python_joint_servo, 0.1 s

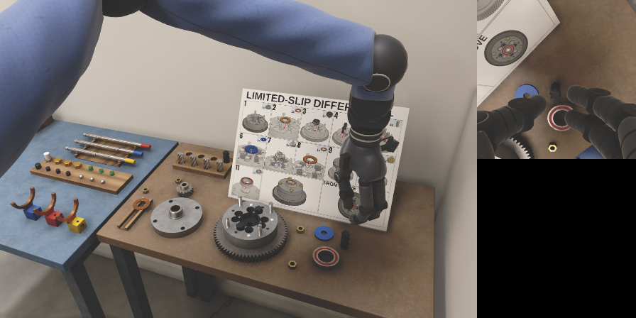R joints 118 29 105 86 62 26 -37, 461 -952 922, 0 0 -100, -99 -14 0, 21, tips 0 -23 177, 15 21 178, -15 21 178. Torso joints 617. Base. Camera -131 -587 1524, 81 -15 -57, -22 -97 -6
arm.servo_j([2.060, 0.504, 1.825, 1.504, 1.090, 0.447, -0.639])
arm.gripper.move(0.021)
arm.move_thumb(0.000, -0.023, 0.177)
arm.move_index(0.015, 0.021, 0.178)
arm.move_middle(-0.015, 0.021, 0.178)
torso.move(0.617)
base.move(0.000, 0.000, 0.000)

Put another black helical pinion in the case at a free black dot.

arm.servo_j([2.054, 0.504, 1.830, 1.508, 1.087, 0.440, -0.640])
arm.gripper.move(0.022)
